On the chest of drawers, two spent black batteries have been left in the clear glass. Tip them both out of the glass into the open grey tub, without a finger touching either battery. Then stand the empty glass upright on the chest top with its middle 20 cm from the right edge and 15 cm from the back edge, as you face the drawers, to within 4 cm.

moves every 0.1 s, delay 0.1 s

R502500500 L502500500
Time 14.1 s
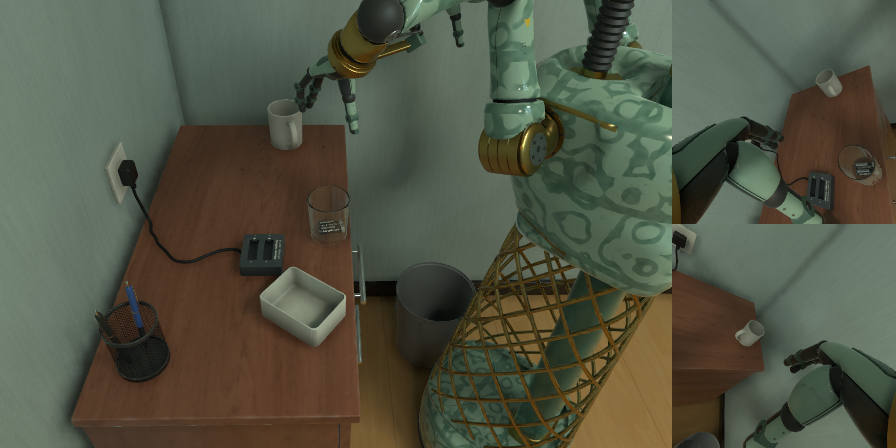C542 R547597485500600500428500569081t513490603i518589604m503590605e610561502 L499603426500600500572500431080t513510603i518411604m503411605e560557436

R502503500 L502502500
R502510500e498510500 L502509500e498509500
R501517500e498519500 L501517500e498518500
R501522500e498522500 L501522500e498522501
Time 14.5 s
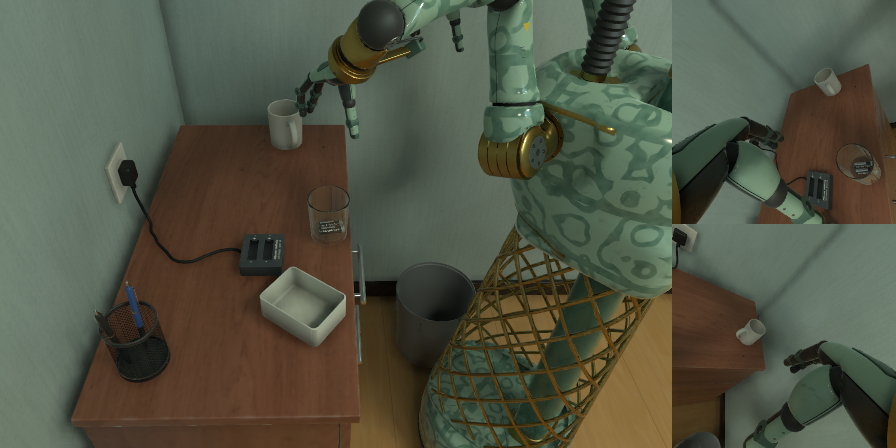C542 R547600485500600500428500569081t513490603i518589604m503590605e610562502 L499607426500600500572500431080t513510603i518411604m503411605e560559436

R502522500e499521501 L501522500e498521501
R502518500e499520500 L502518500e499520500
R502511500e499516499 L502511500e499516500
hold
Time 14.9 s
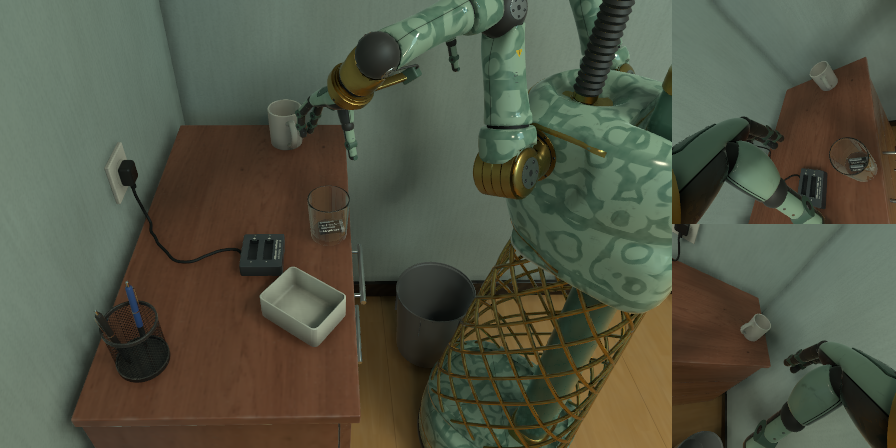C542 R547609485500600500428500569081t513490603i518589604m503590605e609572502 L499616426500600500572500431080t513510603i518411604m503411605e559568436

hold
hold
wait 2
Lt500501500i500499500
Lt500505498i500494497m500497498
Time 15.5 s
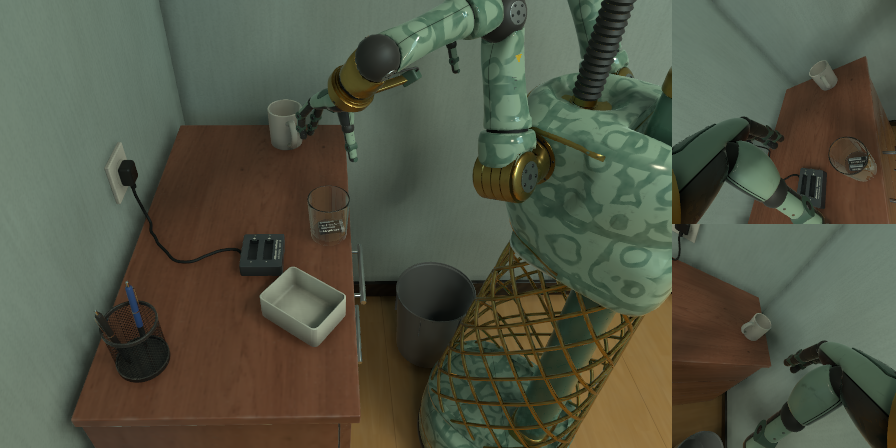C542 R547609485500600500428500569081t513490603i518589604m503590605e610573502 L499616426500600500572500431080t513511603i518411604m503411605e559570436

Lt498512493i500486492m500489494
Lt499516489i500481487m500486491
Lt500516488m500486490
Lt500510491i500490491m500490492
Li500495495m500492494
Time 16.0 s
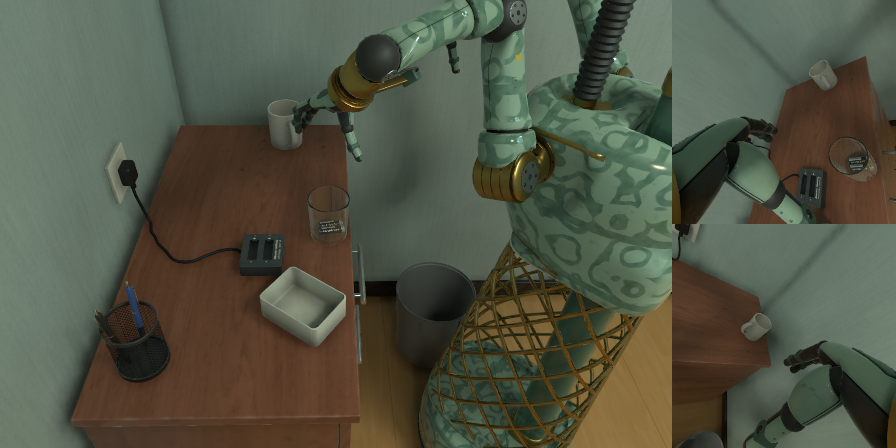C542 R547609485500600500428500569081t513490603i518589604m503590605e610573502 L499616426500600500572500431080t512526594i518395595m503398597e559570436

Lt501502497
Lt501501499m500497498
L501501499501500499500
L500505498504498498500
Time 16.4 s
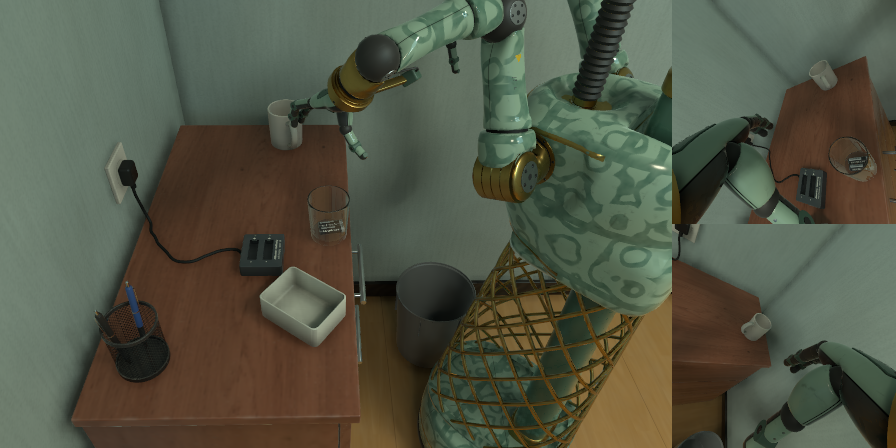C542 R547609485500600500428500569081t513490603i518589604m503590605e610573502 L499616426500600500572500431080t513531589i518390590m503390591e559570436

L499510497507497496500e485502497
L497513495510496494500e478504497
L496516494512495493500e473506494
L496518493514494492500e473506489
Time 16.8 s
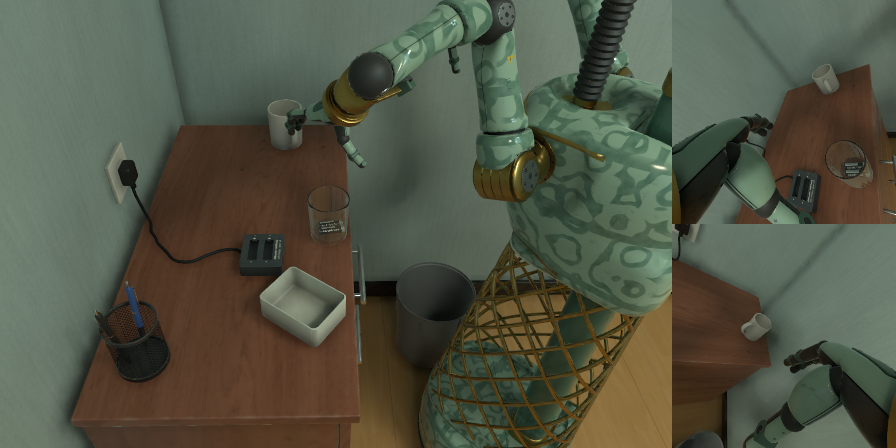C542 R547609485500600500428500569081t513490603i518589604m503590605e609573502 L498620425506599511575502434080t513531589i518390590m503390591e554570434

L496519493514494491500
L496520493514494491500
L496520493515494491500
L495520493515494491500
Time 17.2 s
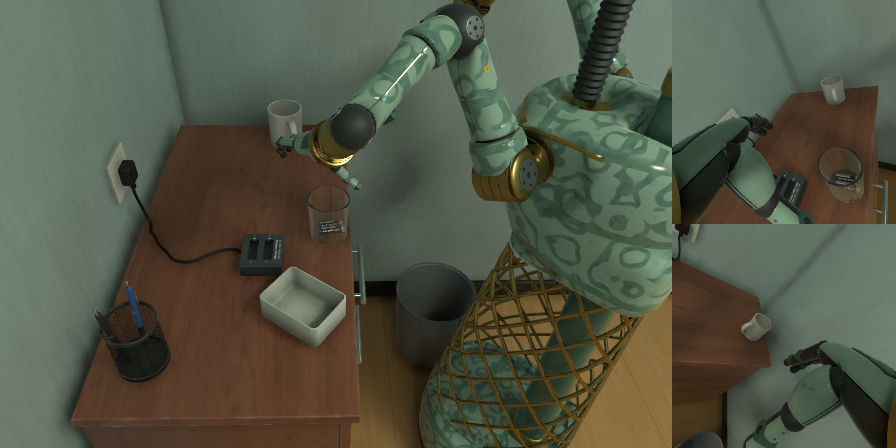C542 R547609485500600500428500569081t513490603i518589604m503590605e610573502 L496628422517593533581506442080t513531589i518390590m503390591e543572427

L495520493514494492500
L496520493514494492500
L496520493514494491500
L496521493514494491500
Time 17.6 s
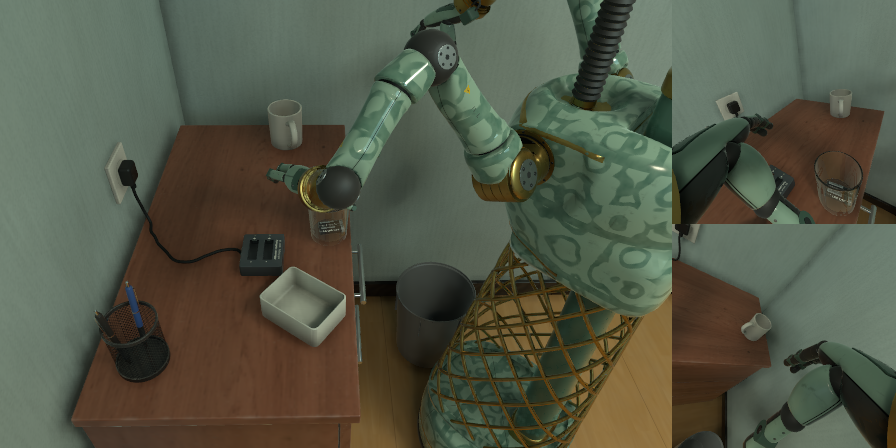C542 R547609485500600500428500569081t513490603i518589604m503590605e610573502 L493637420525579556587507452080t513531589i518390590m503390591e533577415

L496522495515493491500
L498524497515493491500
L500525500513494492500
L501525503512495493500
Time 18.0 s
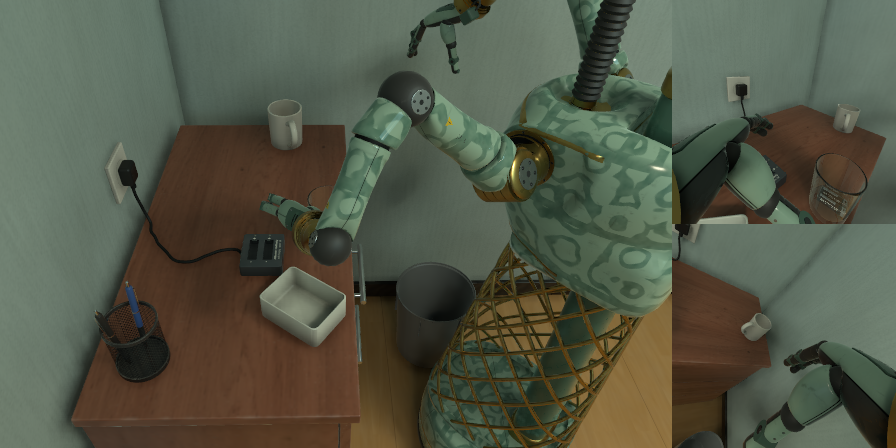C542 R547609485500600500428500569081t513490603i518589604m503590605e610573502 L491647418529559575592504462080t513531589i518390590m503390591e525586403

L502524505511495494500
L504522506508496495500
L504516506505498496500
hold
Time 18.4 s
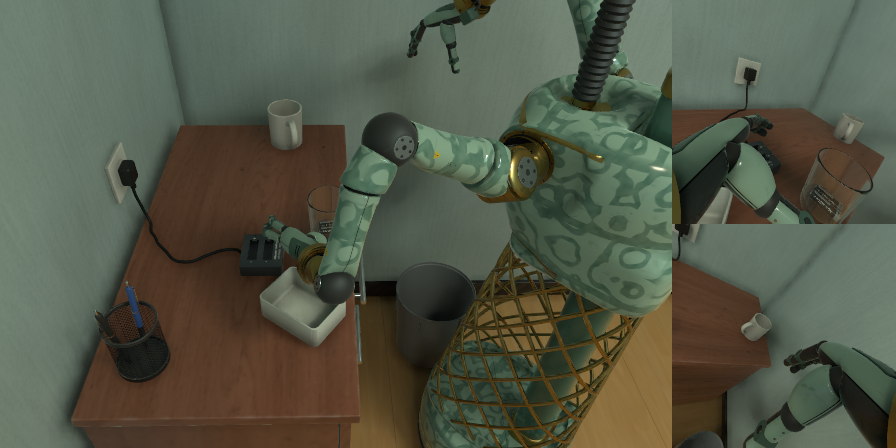C542 R547609485500600500428500569081t513490603i518589604m503590605e610573502 L492657420528543586595501469080t513531589i518390590m503390591e520596396

hold
hold
hold
hold
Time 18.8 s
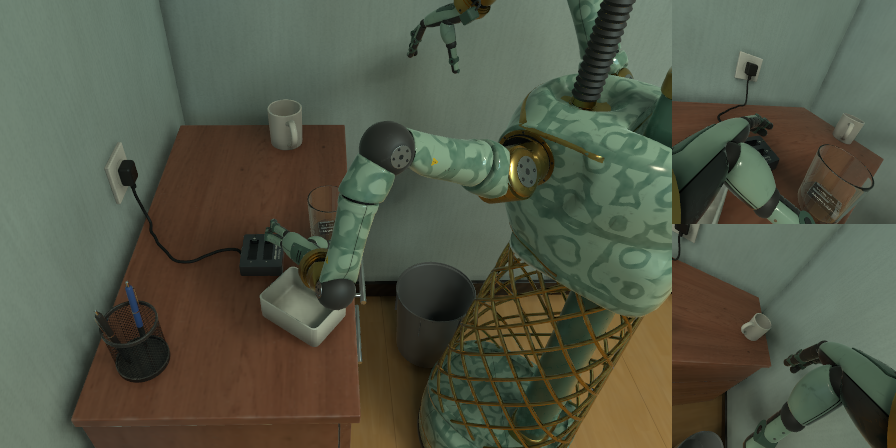C542 R547609485500600500428500569081t513490603i518589604m503590605e610573502 L492659421528541587595500469080t513531589i518390590m503390591e520598395

L502500500
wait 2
L505502507t500498503i500504503m500503503
L507506515t500491508i500511508m500511508
L508509522t500491508i500502501m500501500
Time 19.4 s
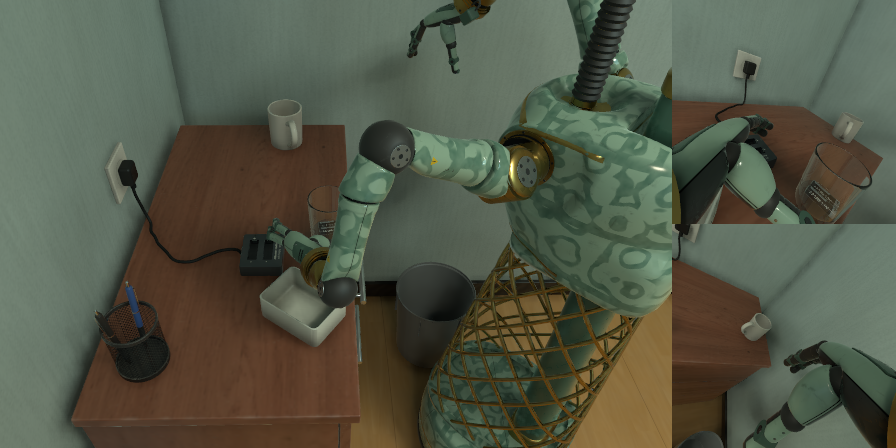C542 R547609485500600500428500569081t513490603i518589604m503590605e610573502 L493660423528541587595500469080t513530590i518392591m503391592e520597396

L510511526t500489507i500507504m500504501e498503500
L511512527t500499500i500504503m500505503
L510511525t500502498i500503502m500504503
L508509521t500503498i500502502m500503503
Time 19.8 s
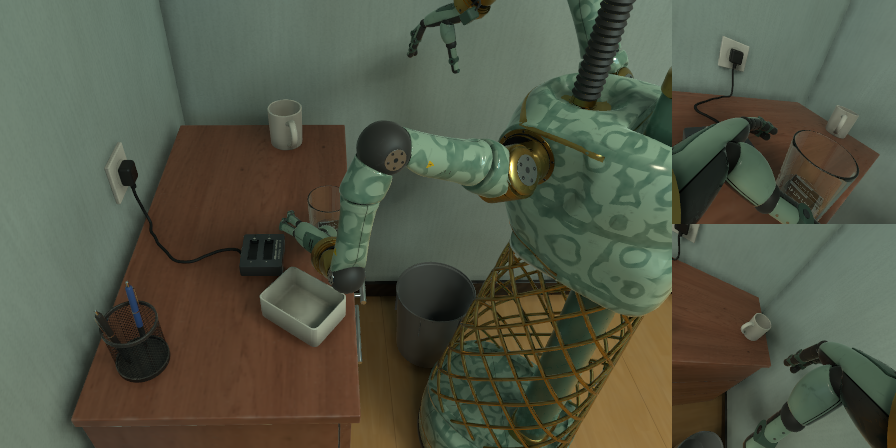C542 R547609485500600500428500569081t513490603i518589604m503590605e610573502 L496665435528541587595500469080t513521597i518399597m503398596e519598396

L507507517t500501500m500502502
L506505513t500499501m500502502
L504503509t500498502i500501501
L503502504t500493503i500506502m500503501
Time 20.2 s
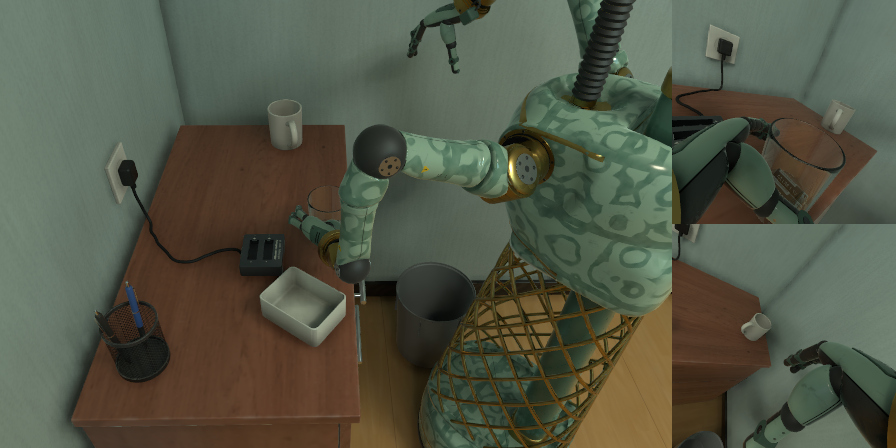C542 R547609485500600500428500569081t513490603i518589604m503590605e610573502 L499668442528541587595500469080t513522596i518401598m503400599e518600397

Lt501481507i500514505m500508502
Lt500498501i501500500m500500501
Lt500494502i500502501m500501500
Lt500508497i500495499m500500502
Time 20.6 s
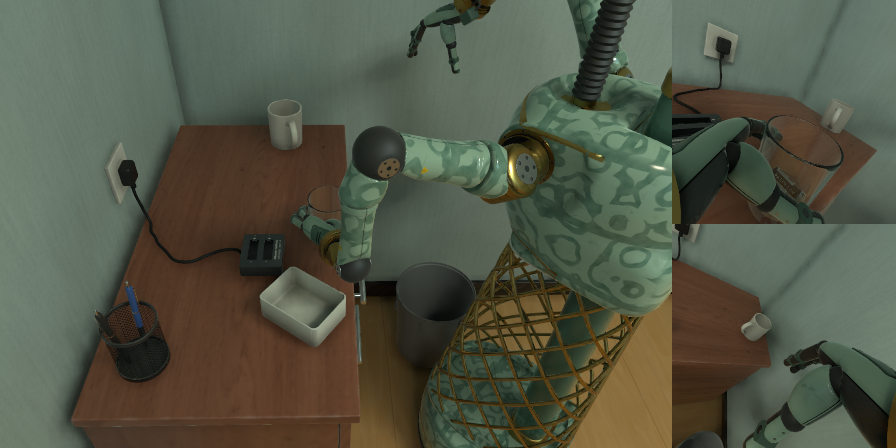C542 R547609485500600500428500569081t513490603i518589604m503590605e610573502 L499669443528541587595500469080t513512601i518407601m503404601e518601397

Lt500502500i500500501m500503503
Lt500501500i500500501
Lt500498501i500503502m500505502
Lt500497502i500504503m500506502
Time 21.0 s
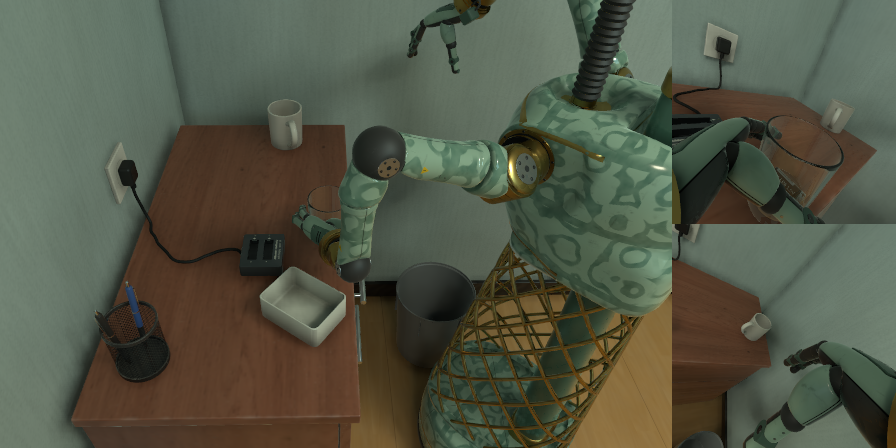C542 R547609485500600500428500569081t513490603i518589604m503590605e610573502 L499669443528541587595500469080t513515601i518406601m503406603e518601397

Lt500497502i500504503
Lt500497502i500506502m500504501
Lt500495502i500503501m500503501
Lt500495502m500506500
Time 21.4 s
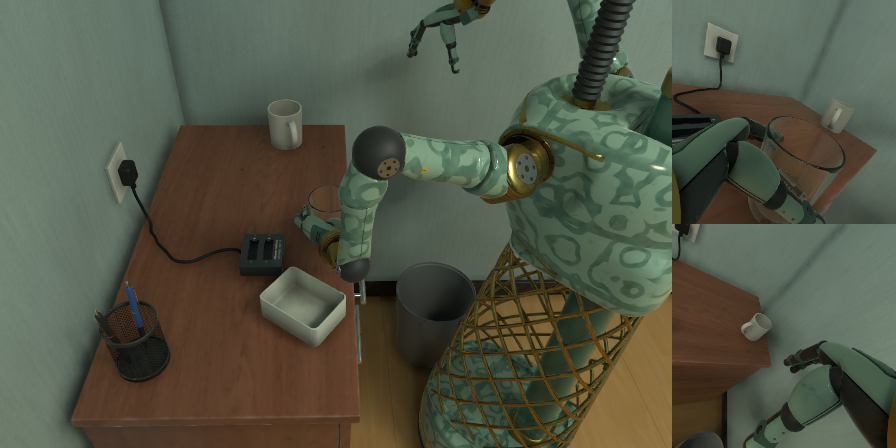C542 R547609485500600500428500569081t513490603i518589604m503590605e610573502 L499669443528541587595500469080t513512603i518412605m503412605e518601397

Li500497499
Lt500497501m500505500
Lt500502499m500505500
Lm500506500
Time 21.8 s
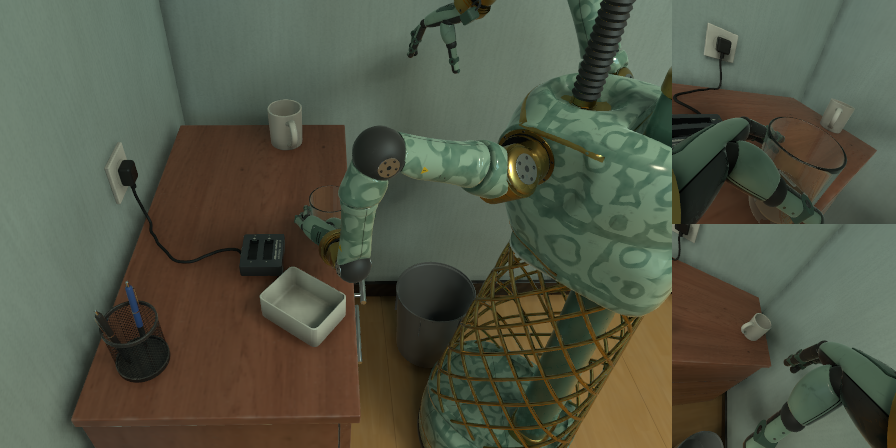C542 R547609485500600500428500569081t513490603i518589604m503590605e610573502 L499669442528541587595500469080t513508604i518411604m504418605e518601397

Lm500501500
Lt500484503i500509502m500504500
L502499500t501470504i499517504m500508500
Lt501460501i499523504m500512500
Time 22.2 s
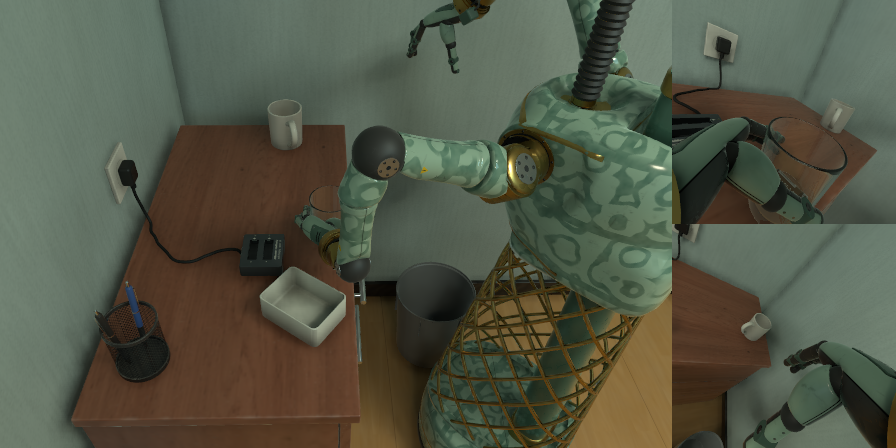C542 R547609485500600500428500569081t513490603i518589604m503590605e610573502 L499669443528541587595500469074t513505605i518415605m504420605e518601397

Li499519503m500514500
L501498500t502466498i500522503m500516499
L501493499
L501487498
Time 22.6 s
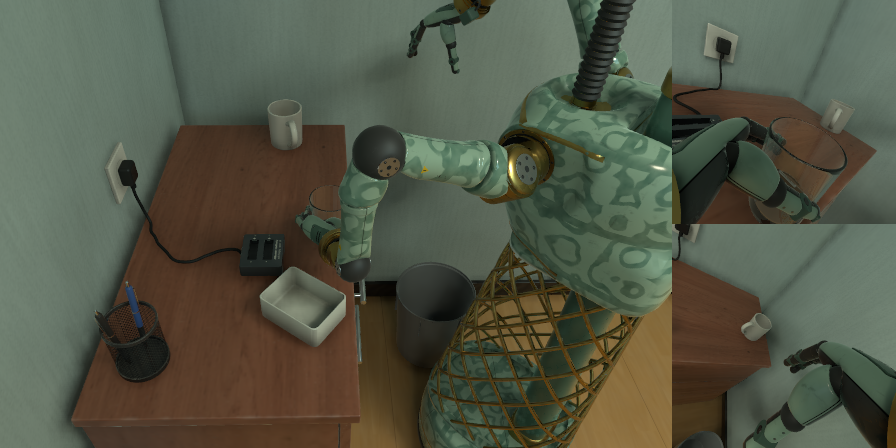C542 R546609485500600500428500569081t513490603i518589604m503590605e610573502 L499668442528541587595500469071t512503605i517417606m503421606e518600397

L500479494498500500500t503463498i500520502m500513499
L499474488496500499500
L497472480493500497500
L495474474490500496500
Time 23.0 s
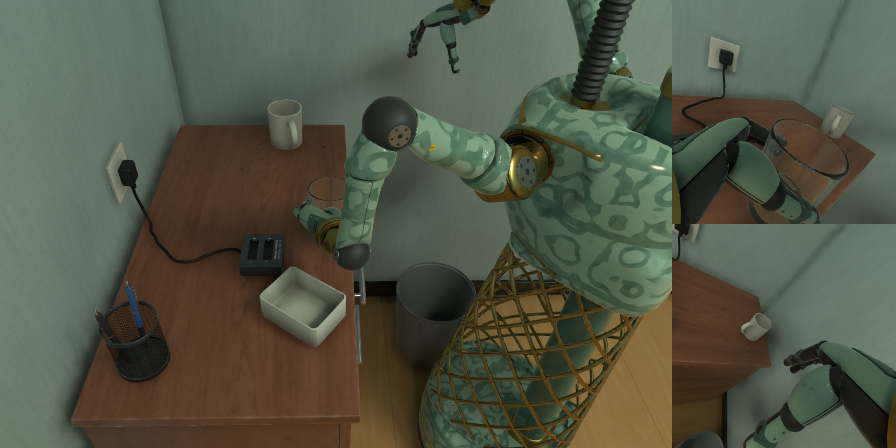C542 R547609485500600500428500569081t513490603i518589604m503590605e610573502 L498659438529545585595497469071t510505604i518419607m503423606e521592401

L493479467487500495500t506461499i499518502m501510499
L493484462485500494500
L494490459483500493500
L496495458482500493500
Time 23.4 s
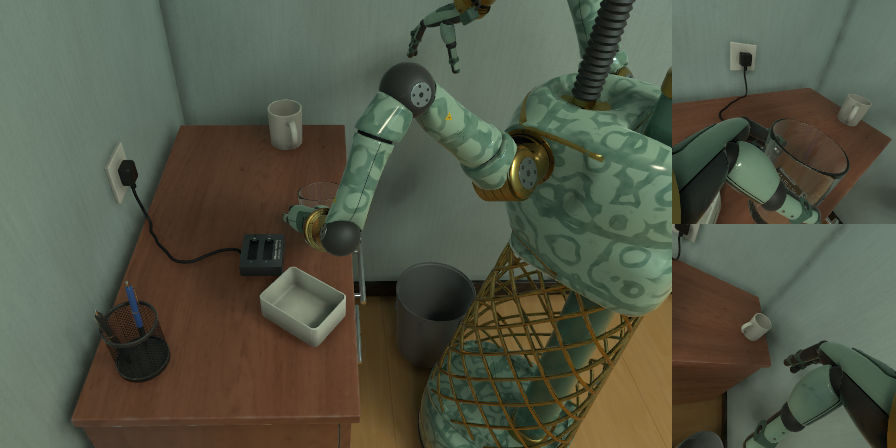C542 R547609485500600500428500569081t513490603i518589604m503590605e610573502 L495651422533559574594482472071t512505604i517419607m504423606e526583408

L498496458482500493500
L500495458482500493500
L503494458482500494500e496505497
L505493458482500494500e496505495
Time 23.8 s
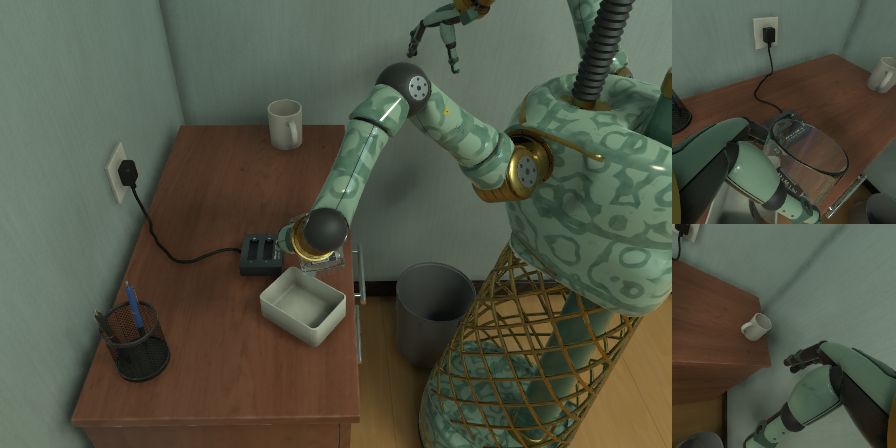C542 R546609485500600500428500569081t513490603i518589604m503590605e610573502 L494649403540572556591465479071t512505604i517419607m504423606e525584410

L506492458483500493500e495508494
L506492458483500493500e494509493
L506495460484500494500
L506498464486501495500
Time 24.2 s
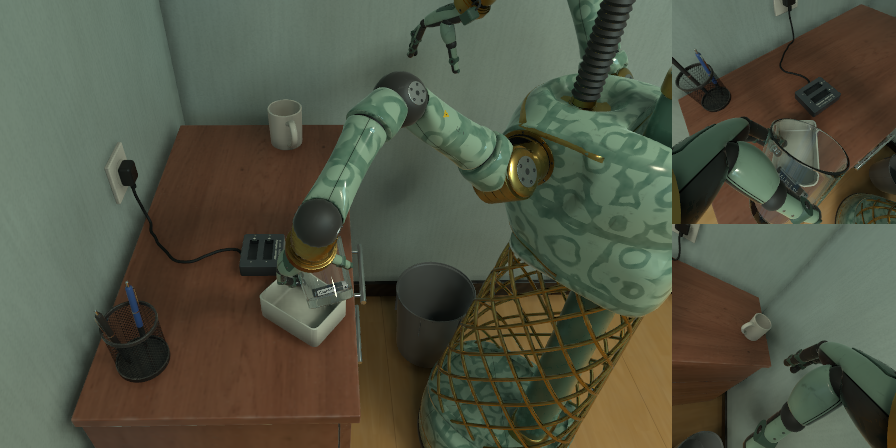C542 R547609485500600500428500569081t513490603i518589604m503590605e610573502 L496646384548579537587452490071t512505604i517419607m504423606e524586407

L505501470489501496500
L503503477492500497500
L502502488495500498500
hold
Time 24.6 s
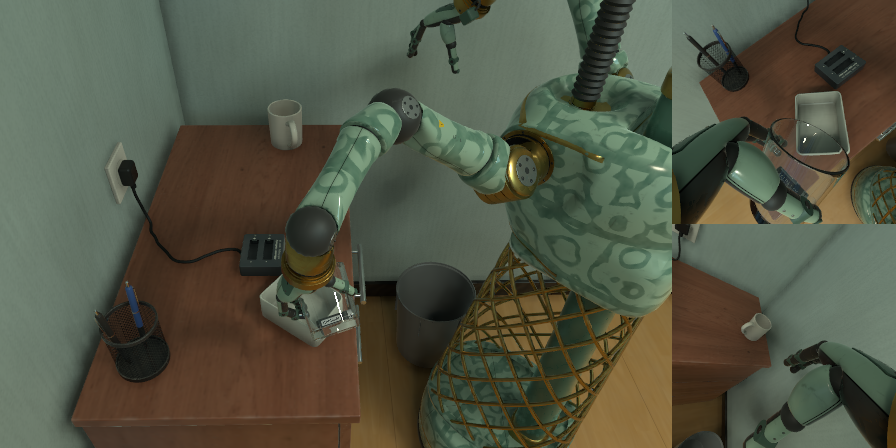C542 R547609485500600500428500569081t513490603i518589604m503590605e610573502 L498647372553581526584446497071t512505604i517419607m504423606e522590403

L502499500
hold
L502500500499500500500
L500503501496500499500
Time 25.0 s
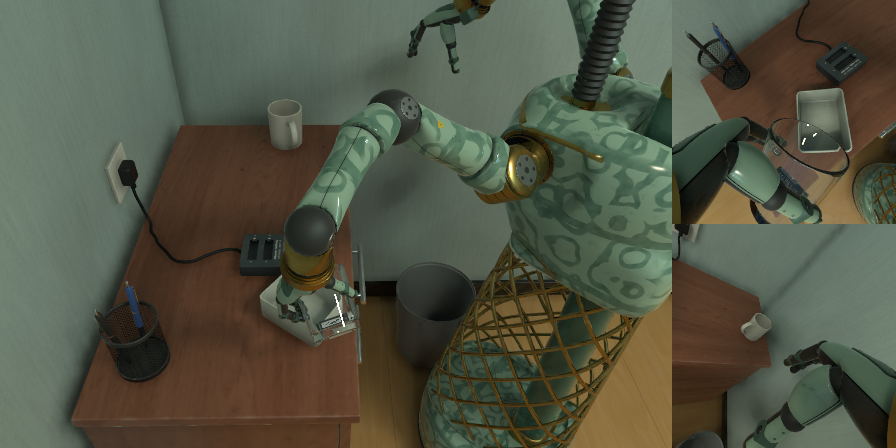C542 R547609485500600500428500569081t513490603i518589604m503590605e610573502 L498647371553581525584445498071t513505604i517419607m504423606e522590403

L497507502492500497500
L496509504488500495500
L497510505485500495500
L498508506484500494500
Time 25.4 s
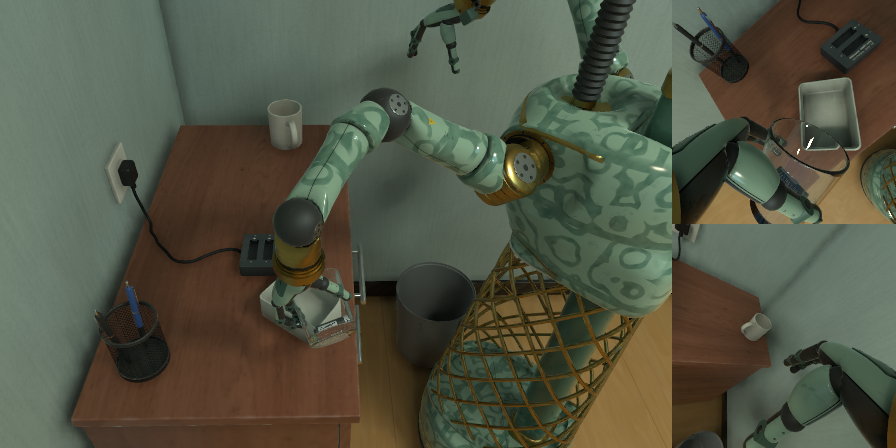C542 R546609485500600500428500569081t513490603i518589604m503590605e610573502 L496651372558580513580441506071t513505604i517419607m504423606e519592408

L499506506483500494500t504461498i500517502m499511498
L499505506483500494500
L499504506484500494500
L499503505486500495500e497514518
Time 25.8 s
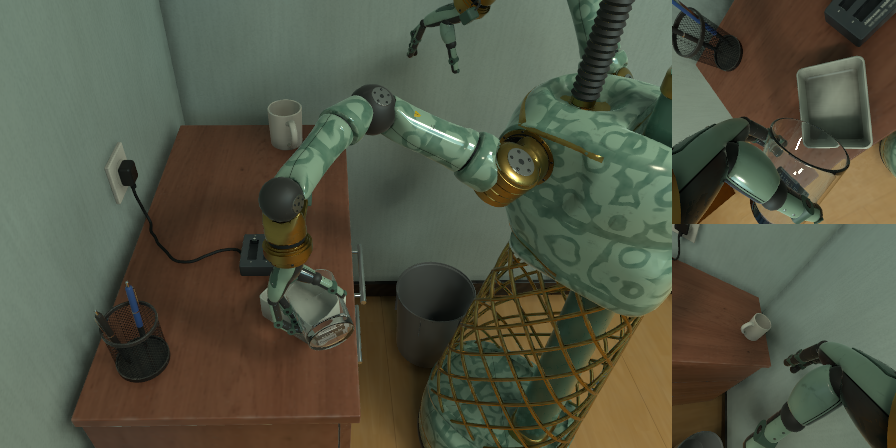C542 R547609485500600500428500569081t513490603i518589604m503590605e610573502 L495654374566575493574436522071t514504605i517419607m503423606e516598421

L500501504489500496500
L501500504491500496500t501461498
L501499504492500497500
L500498504493500498500
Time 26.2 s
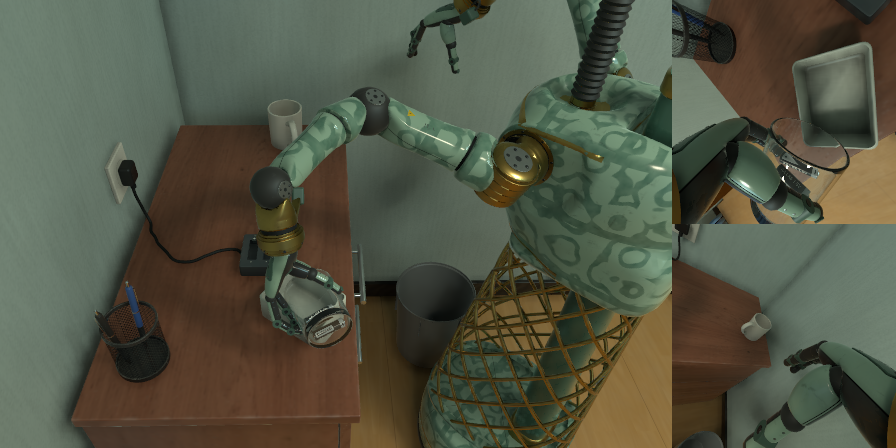C542 R547609485500600500428500569081t513490603i518589604m503590605e610573502 L494655375571568481569436533071t514504605i517418607m503423606e516603429

L500498503493500497500
L500497503493500497500
L501497504493500497500
L501498504493500497500
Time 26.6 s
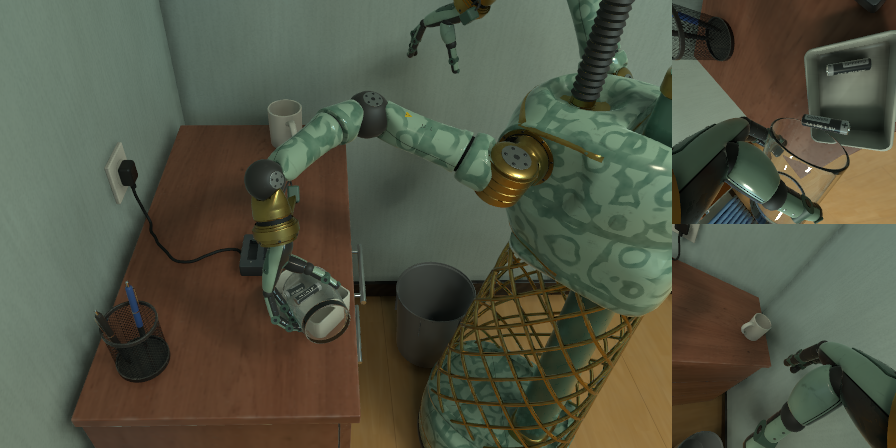C542 R547609485500600500428500569081t513490603i518589604m503590605e610573502 L494654376574562474567437539071t514504605i517418607m503423606e516607433

L500498503493500498500
L500497503493500498500t500461498
L501497504493500497500
L501498504493500497500
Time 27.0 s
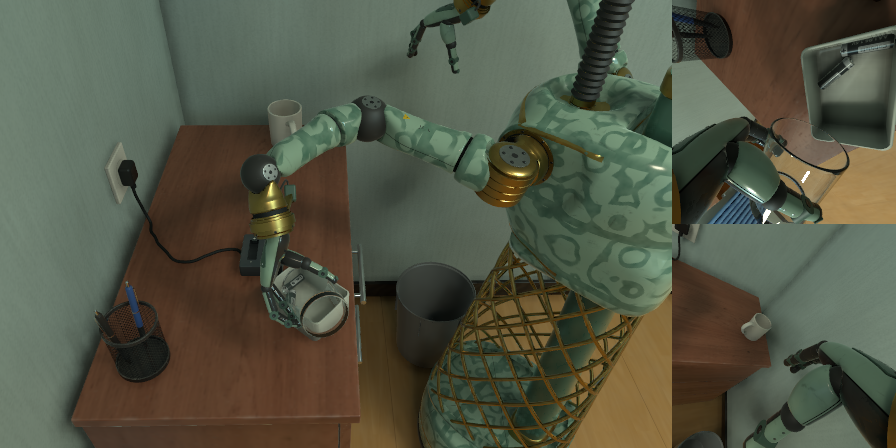C542 R547609485500600500428500569081t513490603i518589604m503590605e610573502 L493653378577555468564439546071t513504605i517418607m503423606e516611436

L500498504492500497500
L500498504492500498500
L501498503493500498500
L501498503494500497500
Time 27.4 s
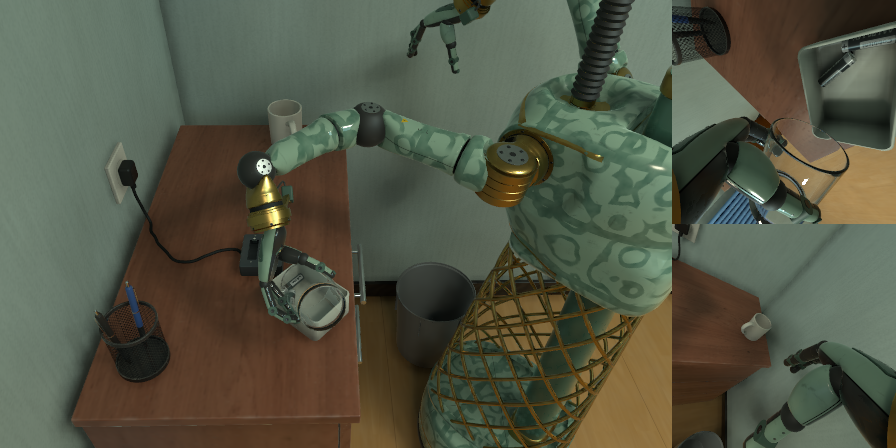C542 R547609485500600500428500569081t513490603i518589604m503590605e610573502 L493653379579548461561442553071t512504605i518418607m503423605e516615439

L501498503494500497500e500515501
L501498503495500498500
L501498502496500499500
L502499501
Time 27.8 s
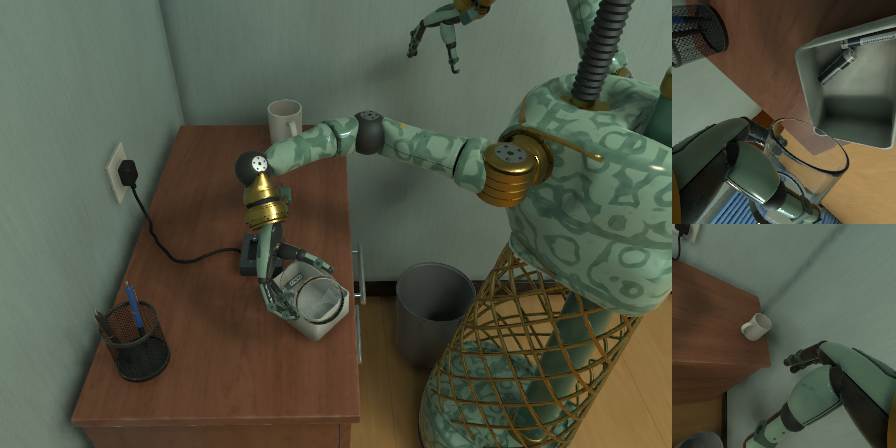C542 R547609485500600500428500569081t513490603i518589604m503590605e610573502 L492652381581541458559444558071t512504605i518418607m503423605e516620440

hold
hold
hold
L503498498503500501500
L503497497507500503500
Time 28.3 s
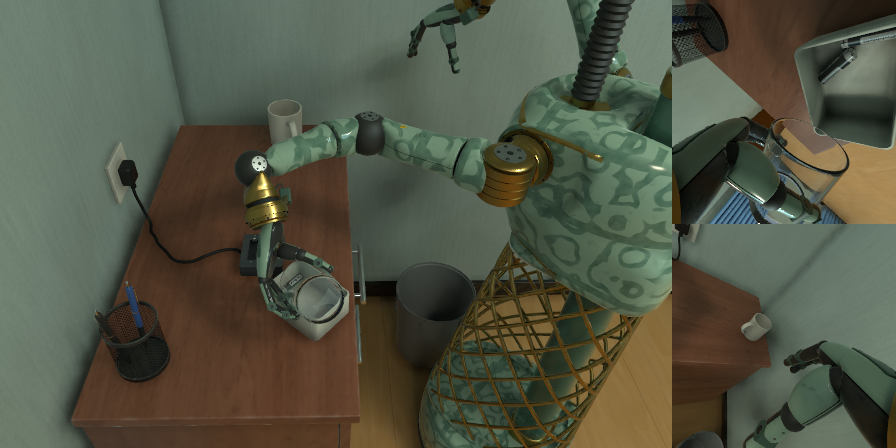C542 R547609485500600500428500569081t513490603i518589604m503590605e610573502 L492652381581541458559444558071t512504605i518418607m503423605e517621440

L504496495510500504500
L505496494512500505500
L505496493514499506500
L505495492516499506500
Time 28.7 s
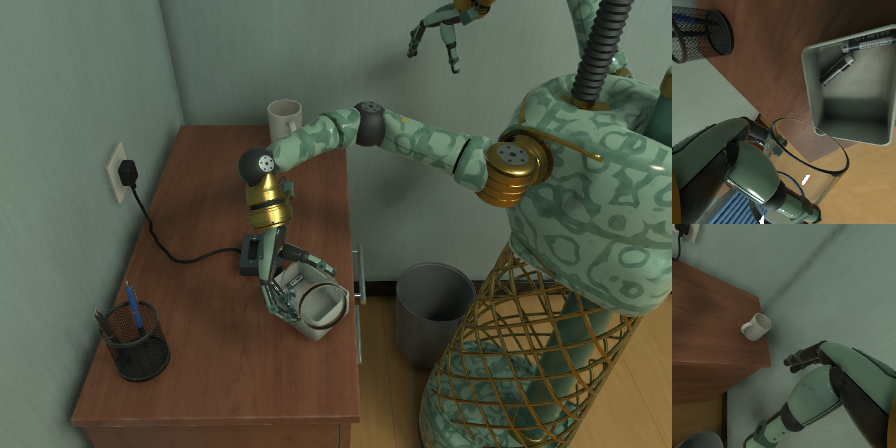C542 R547609485500600500428500569081t513490603i518589604m503590605e610573502 L493651378577553466563440549071t512504605i518418607m503423605e516614438

L505495492516500506500
L505494493516500507500
L504493494516500507500
L503492497516500506500
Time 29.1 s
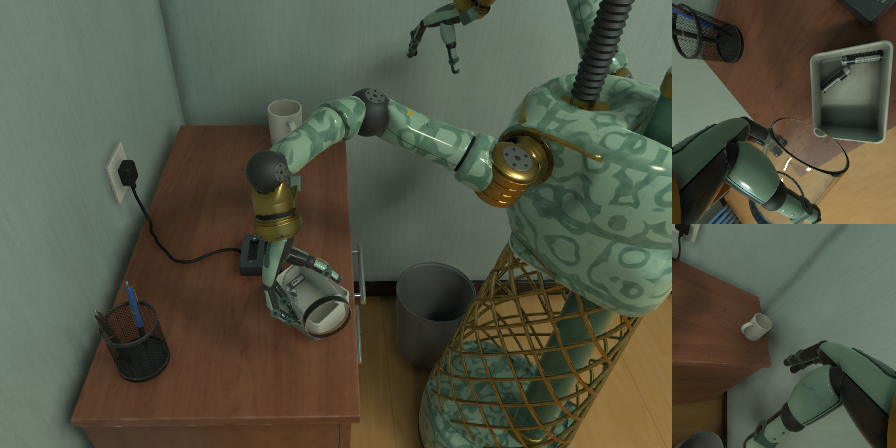C542 R547609485500600500428500569081t513490603i518589604m503590605e610573502 L494649375571568482569436533071t512504605i518418607m503422605e516605430

L499492504515499506500
L495492511515498507500
L490494521515497507500
L486496530514495506500
